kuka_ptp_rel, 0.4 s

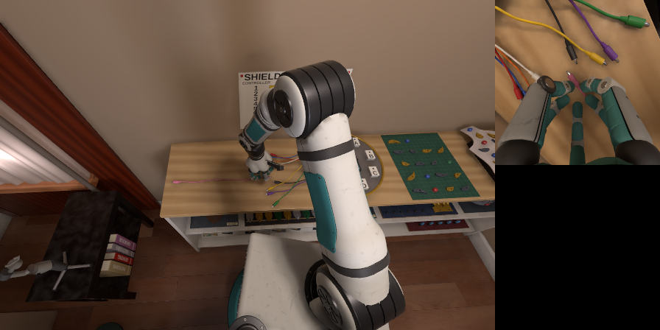R joints -32 43 110 -21 33 -53, 487 211 45, 5 -21 -98, -22 95 -21, 26, tips 0 -21 146, 20 -7 147, 12 17 147, -12 17 146, -20 -7 146. Torso joints 732. Base. Camera 9 200 864, 53 9 -85, 16 -99 0

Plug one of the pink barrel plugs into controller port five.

PTP_REL {A1 1.31, A2 2.96, A3 -0.32, A4 -2.02, A5 -2.66, A6 0.98}
GRIP(25.8)
SET_index({index_x -1.0, index_y 0.5, index_z 0.0})
SET_middle({middle_x -0.4, middle_y -1.0, middle_z 0.0})
